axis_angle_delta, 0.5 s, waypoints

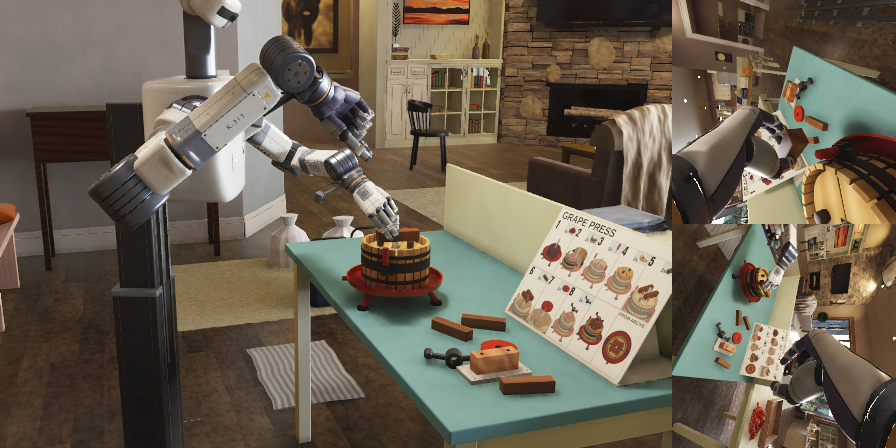R 428 -420 527, 67 1 -74, 1 100 3, 16, tips 15 25 124, 16 69 125, 7 44 74, -10 40 66, -22 39 59. L 493 138 232, 60 14 -79, -23 97 0, 22, tips 15 -28 124, 23 -65 125, 6 -65 125, -10 -42 56, -22 -42 51. Base. Camera 432 -1639 714, -4 97 -25, 100 4 0

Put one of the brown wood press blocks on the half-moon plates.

right position: 0.0 0.0 0.0; thumb: 0.0 0.0 0.0; index: 0.0 0.0 0.0; middle: 0.0 0.0 0.0; ring: 0.0 0.0 0.0; little: 0.0 0.0 0.0
left position: -1.1 6.5 1.5; rotation: 0.00 0.00 -1.00 22.5; gripper: 0.8; thumb: 0.1 -2.3 -0.7; index: -0.1 1.2 -0.4; middle: 0.0 1.2 -0.5; ring: 0.0 -0.2 -0.1; little: 0.1 0.1 0.1
base: 0.0 0.0 0.0
